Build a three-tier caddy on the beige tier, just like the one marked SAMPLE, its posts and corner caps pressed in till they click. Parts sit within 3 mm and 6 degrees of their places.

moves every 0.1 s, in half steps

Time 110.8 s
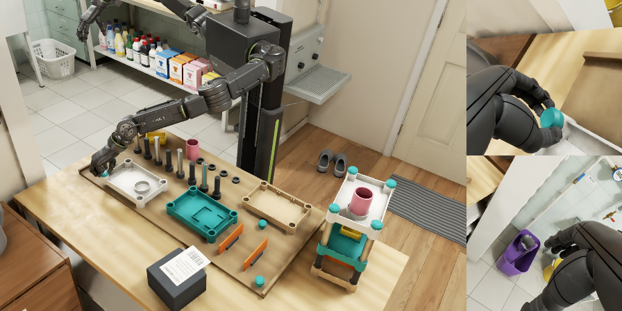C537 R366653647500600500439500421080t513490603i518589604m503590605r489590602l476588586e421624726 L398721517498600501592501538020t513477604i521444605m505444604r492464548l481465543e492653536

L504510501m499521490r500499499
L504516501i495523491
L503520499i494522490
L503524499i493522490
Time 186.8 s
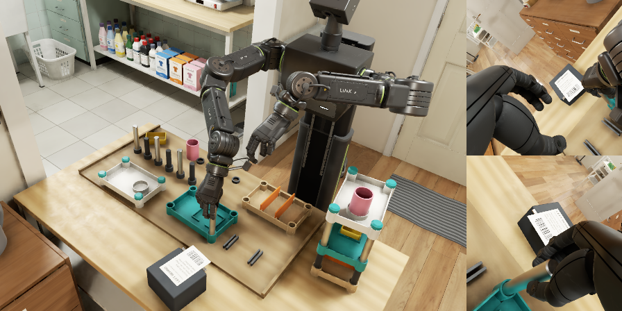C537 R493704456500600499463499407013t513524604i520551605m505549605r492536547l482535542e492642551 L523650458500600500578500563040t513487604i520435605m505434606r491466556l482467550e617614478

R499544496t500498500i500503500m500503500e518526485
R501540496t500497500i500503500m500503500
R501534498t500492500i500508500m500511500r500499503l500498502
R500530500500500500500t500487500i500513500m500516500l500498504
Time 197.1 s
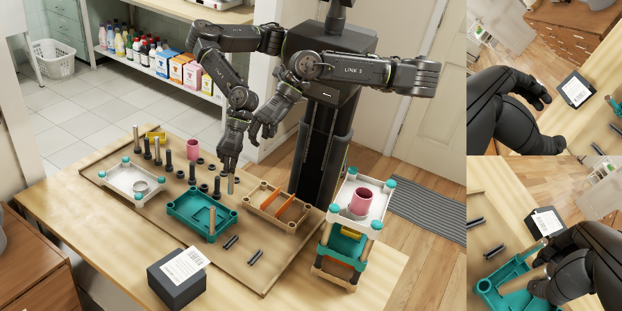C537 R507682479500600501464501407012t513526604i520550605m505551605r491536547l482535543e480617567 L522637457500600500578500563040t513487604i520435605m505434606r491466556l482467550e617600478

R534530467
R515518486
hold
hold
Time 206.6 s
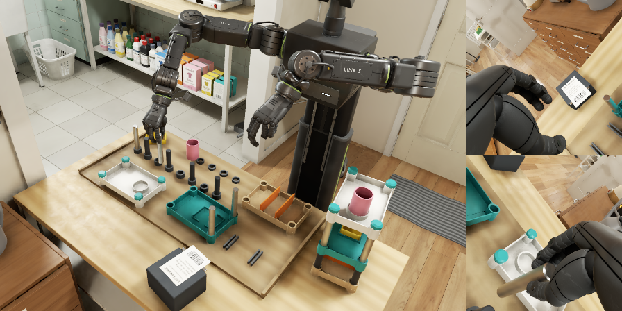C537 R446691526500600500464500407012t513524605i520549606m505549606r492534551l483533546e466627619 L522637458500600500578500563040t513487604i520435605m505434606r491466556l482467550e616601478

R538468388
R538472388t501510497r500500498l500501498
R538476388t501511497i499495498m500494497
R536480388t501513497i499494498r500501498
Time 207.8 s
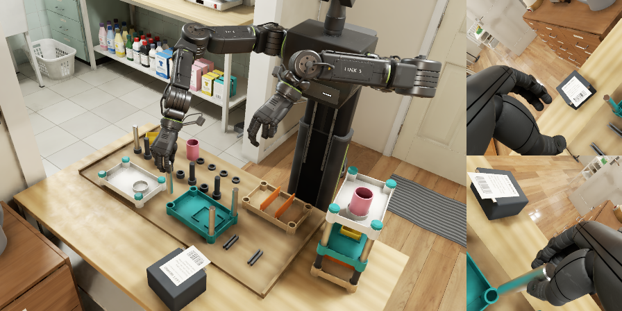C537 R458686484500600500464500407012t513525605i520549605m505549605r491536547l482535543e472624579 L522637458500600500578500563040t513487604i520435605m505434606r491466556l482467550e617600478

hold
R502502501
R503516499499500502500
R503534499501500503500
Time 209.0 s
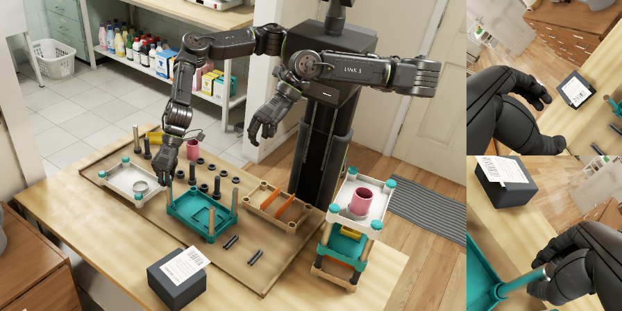C537 R458699483499600500464500407012t512524605i520549606m505549606r491536547l482535543e473632577 L522637458500600500578500563040t513487604i520435605m505434606r491466556l482467550e617600478

R502514501
R501514503
R503510503
hold
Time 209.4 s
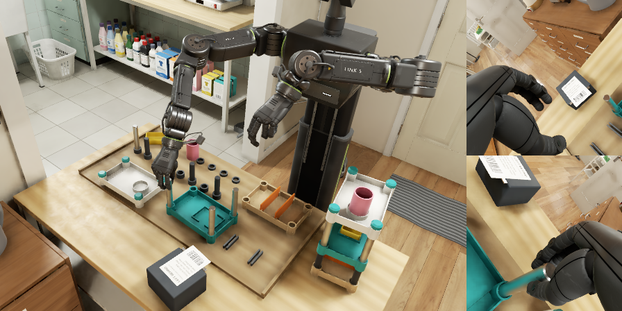C537 R458702483499600500464500407012t512524605i520549606m505549606r491536547l482535543e473633576 L522637457500600500578500563040t513487604i520435605m505434606r491466556l482467550e617600478

hold
hold
hold
R501508503t500507498i499497499m500496498
R501520504t500502499i500499499m500498499
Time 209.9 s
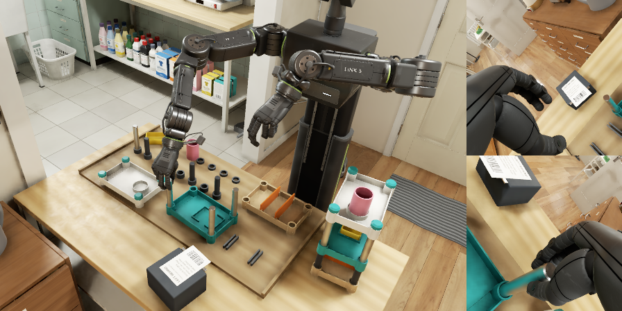C537 R458702483499600500464500407012t512524605i520549606m505549605r491536547l482535543e473633576 L522637458500600500578500563040t513487604i520435605m505434606r491466556l482467550e617600478

R501534504499498497500t500499500i500501500m500501500e505518491
R502546501t500499500i500502500m500502500
R501548496t500499500i500503500m500503500
R502542494t500498500i500503500m500503500
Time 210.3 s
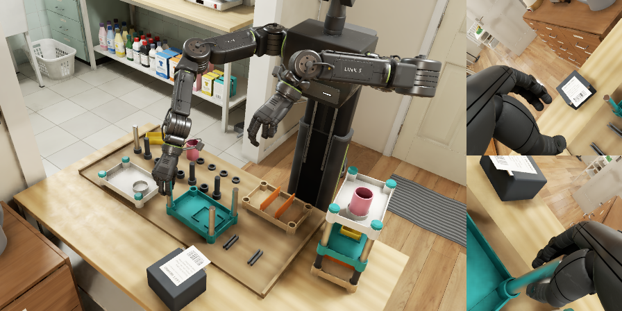C537 R458709483500600500465500407016t512522605i520551605m505551605r491536547l482535543e474637574 L522637457500600500578500563040t513487604i520435605m505434606r491466556l482467550e617600477

R501536496t500495500i500507500m500507500r500499501l500500501
R503530499t500491500i500511500m500511500r500500503l501498502
R504528501t501487500i500515500m500515500r500498505l500498504
R502526501t501490500r500499503l500499503
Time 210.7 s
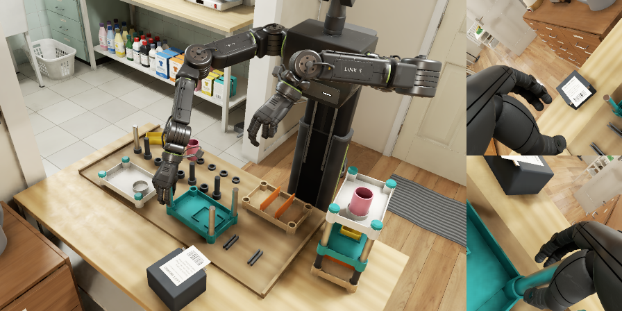C537 R458715482500600500464500407036t512514605i520563606m505562605r491535550l482533545e475641572 L522637458500600500578500563040t513487604i520435605m505434606r491466556l482467550e617600477

R501526503t500495500r500498503
R501530504t500500499r500499503l500500501
R501530504t500501500l500500501
Rl500500501
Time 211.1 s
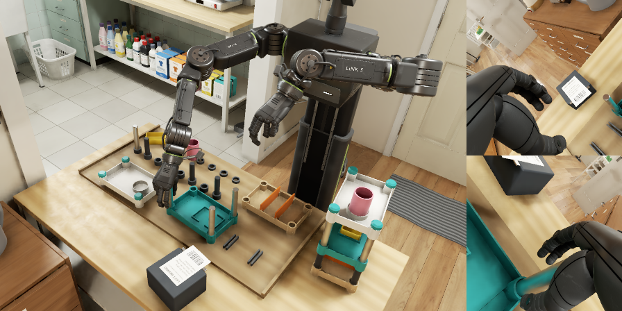C537 R458715482500600499464499407046t513510604i520569605m505569605r492533554l482533547e476642572 L523637458500600500578501563040t513487604i520435605m505434606r491466556l482467550e616600477

Rr500500501l501500501
Rl501500501
Rl500500501
R500526506t500502500i500498500m500498500l500500502
R500506506t500505500l500500501
R500478506t500502500e493478508
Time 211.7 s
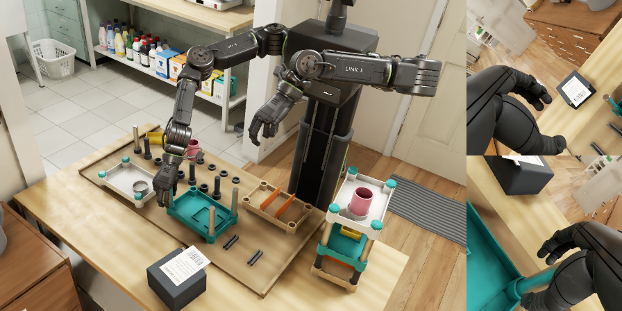C537 R458715482500600499464499407043t513512605i520567605m505567605r492533555l482533550e476642572 L523637458500600500578500563040t513487604i520435605m505434606r491466556l482467550e616601477

R501438504t500504500i500498500m500497500e487458513
R501400504t500499500i500499500m501500500e485440520
R504388506
R503402509m500501500
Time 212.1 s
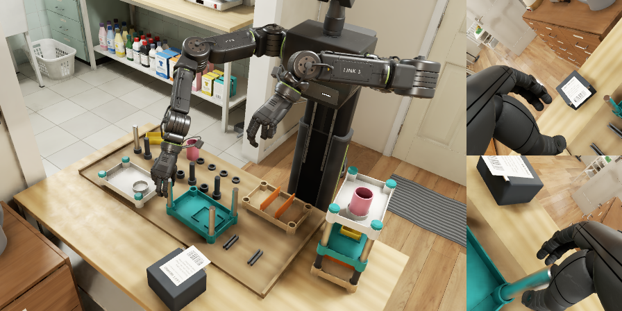C537 R458702482500600500464500407041t513513605i520566606m505566605r492533555l482533550e473633575 L522637457500600500578500563040t513487604i520435605m505434606r491466556l482467550e617600478

R495430520
R483454539
R466470569
R453478596e471486585
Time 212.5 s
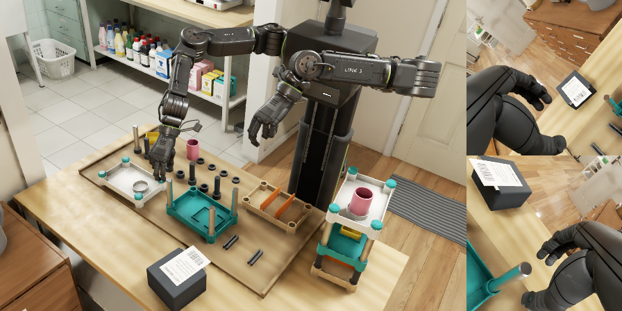C537 R455692488500600500464500407042t513512605i520566606m505567605r492533555l482533550e470628583 L522637457500600500578500563040t513487604i520435605m505434606r491466556l482467550e617601478

R446484615e473486599
R444488621
R444494621
R444498621
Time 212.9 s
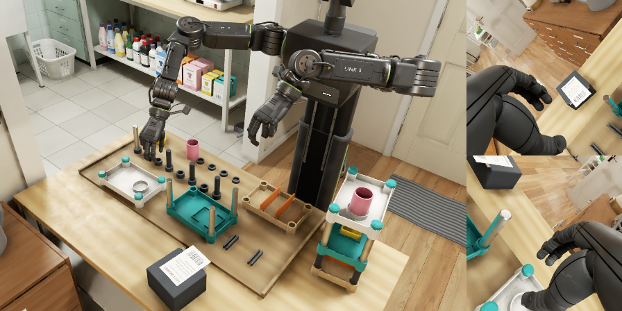C537 R445690508500600499464499407042t513512605i520566606m505567605r492533555l482533550e466626602 L522637458500600500578500563040t513487604i520435605m505434606r491466556l482467550e617600478

R443502620
R443504620
R444504621
R444504621
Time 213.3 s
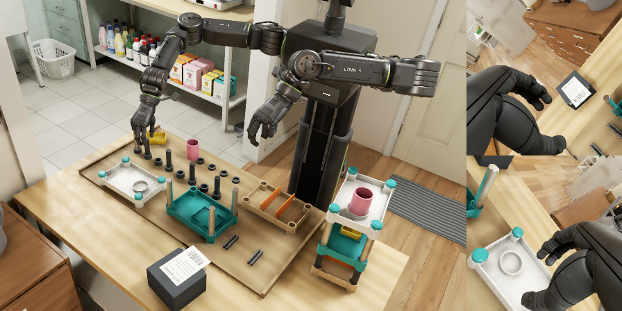C537 R434691529500600499464499407042t513512605i520566606m505567605r492533555l482533550e466629620 L522637458500600500578500563040t513487604i520435605m505434606r491466556l482467550e617600477

R444508621
R443510618
R445514614502502501500
R449516607
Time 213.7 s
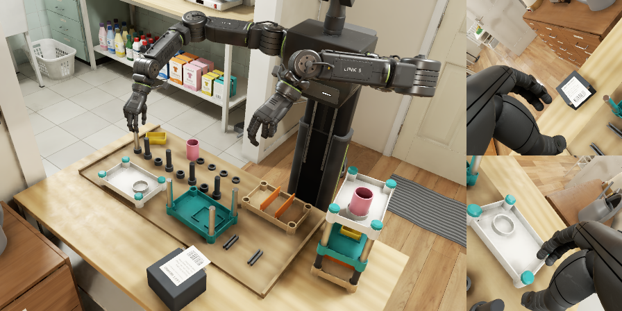C537 R424693550500600500464500407042t513512605i520566606m505567605r492533555l482533550e470632634 L522637458500600500578500563040t513487604i520435605m505434606r491466556l482467550e617600477

R460520588
R473520563
R487514533
R495506515
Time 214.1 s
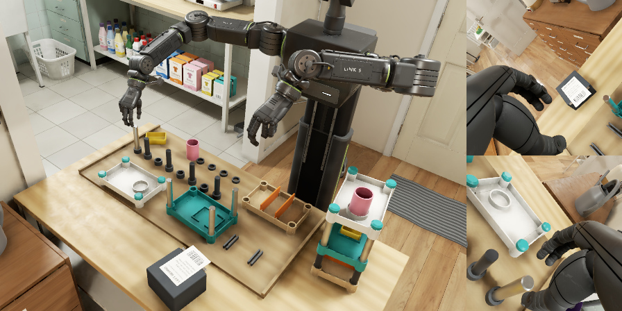C537 R418696563500600500464500407042t513512605i520566606m505567605r492533555l482533550e472633640 L522637458500600500578500563040t513487604i520435605m505434606r491466556l482467550e617600477

hold
hold
hold
R504512499t500505500i500495500m500495500
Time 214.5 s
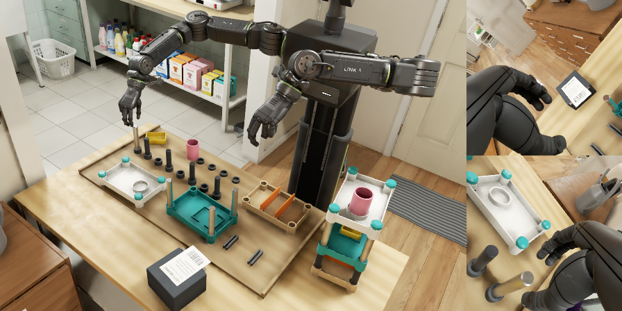C537 R417697564500600500464500407041t513512605i520566606m505567605r492533555l482533550e472633640 L522637458500600500578500563040t513487604i520435605m505434606r491466556l482467550e617600477

R506528500
R507542498t500505500i500494500m500495500
R504546499t500505500i500494500m500495500e491504482
R504540499t500505500i500494500m500495500e493502483
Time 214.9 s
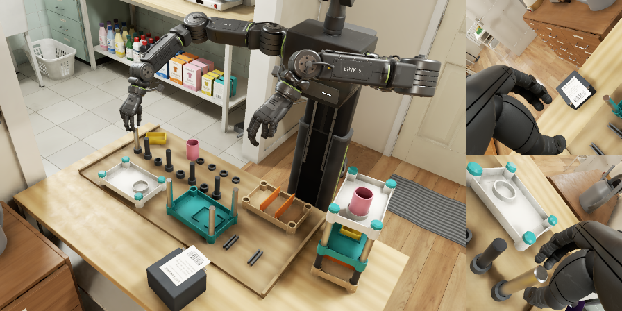C537 R418704563500600500464500407028t513518605i520558606m505560605r492533555l482533550e471634638 L522637458500600500578500563040t513487604i520435605m505434606r491466556l482467550e616600477

R504530501t500505500i500494500m500495500
Rt500506500i500494500m500495500
Rt500505500i500494500m500495500
Rt500505500i500494500m500495500
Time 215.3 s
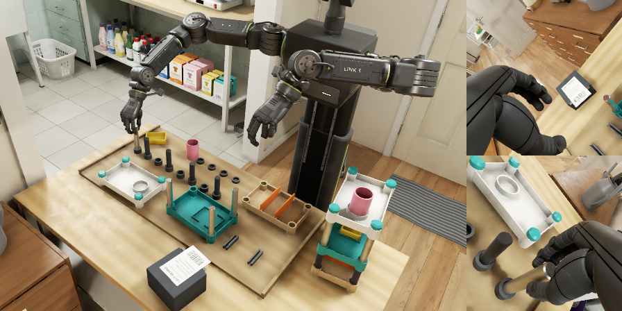C537 R418707563500600500464500407015t513524605i520551606m505553605r492533555l482533550e471635637 L522637458500600500578500563040t513487604i520435605m505434606r491466556l482467550e617600477

Rt500506500i500494500m500495500
Rt500501499i500499499m500495499
Rt500504499i499496499m500499499
R503500499t501510497i499495498m500498498
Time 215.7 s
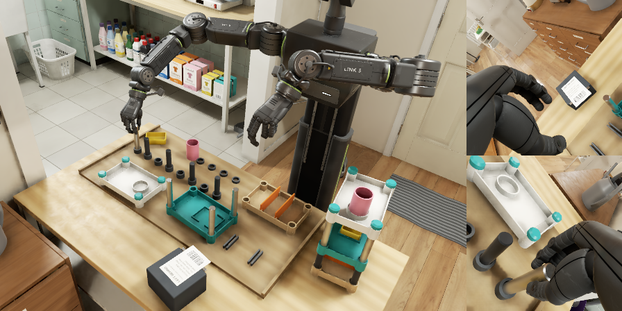C537 R418707563500600500464500407013t512524605i520550606m505551605r492533555l482533550e471635637 L522637458500600500578500563040t513487604i520435605m505434606r491466556l482467550e616600477

R503494499t501513496i499493498m500497498r500500498l501500498
R504474499t501512497
R504446499m500495499r500500497
R508412494l500500498
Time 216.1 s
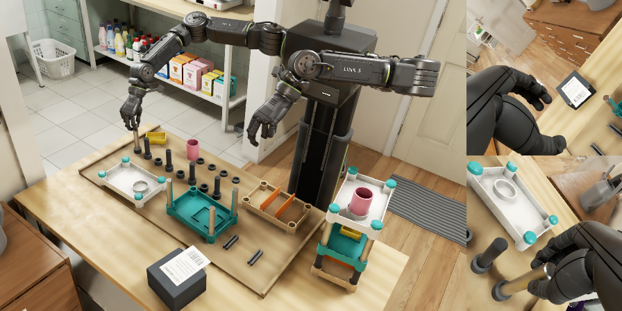C537 R418702563500600500464500407011t512526605i521549606m505551605r492533553l482533548e471634638 L522637458500600500578500563040t513487604i520435605m505434606r491466556l482467550e617600477

R517388487m500495498r500500498
R534382469t502512497i498493498r500500498l500500498
R550390452t502514496m500494497r500500498l501501498
R567410434i498492497r500500498
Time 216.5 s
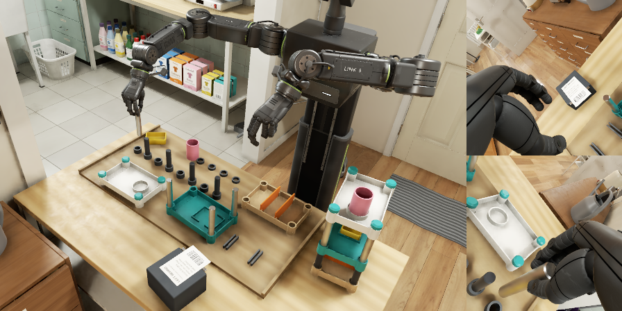C537 R424682557500600500464500407011t512526605i521549606m505551605r492533550l482534545e472631641 L522637458500600500578500563040t513487604i520435605m505434606r491466556l482467550e617600477

R579430421r500501498l500501498
R589450412e488478462
R595468407
R597482406
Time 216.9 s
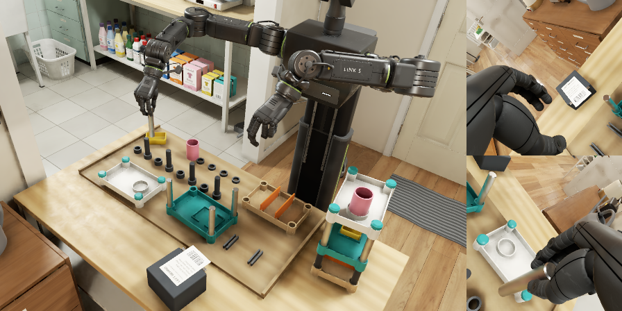C537 R439674541499600500464500407011t512526605i521549606m506551605r492534549l482534544e470628636 L522637458500600500578500563040t513487604i520435605m505434606r491466556l482467550e616601478

R597494406r500501499l500501499
R597504406
R597512406e484482416
R595520406e487482407
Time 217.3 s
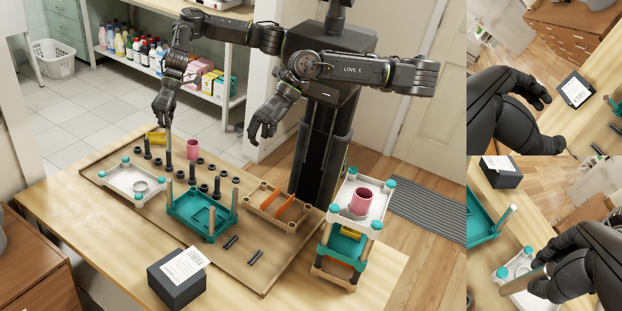C537 R456675524500600501464500407011t512526605i521549606m506551605r492535548l482535543e467625623 L522637458500600500578500563040t513487604i520435605m505434606r491466556l482467550e616601478

R595526406t503514496r499501499e491486402
R592532409e495496395
R588538416e501502397
R570538435
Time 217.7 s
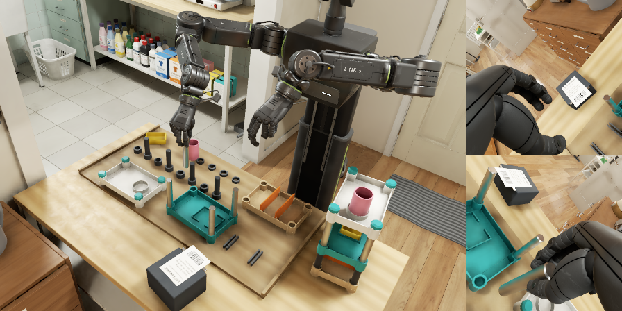C537 R471681508500600501464501407011t513526605i521549606m506551605r491536547l482535543e466623605 L522637457500600500578500563040t513487604i520435605m505434606r491466556l482467550e616600478

R549536455
R527522477
hold
hold
